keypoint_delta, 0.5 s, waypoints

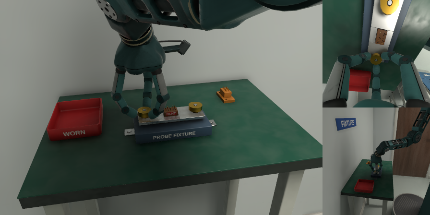R -46 270 485, 0 100 -1, -18 -1 -98, 30, tips 0 -24 151, 20 11 151, -20 12 151. Base. Camera 326, -2 48 88, 100 4 0

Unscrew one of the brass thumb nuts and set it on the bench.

R501499501532501467464501535t500502501i498499500m503499501
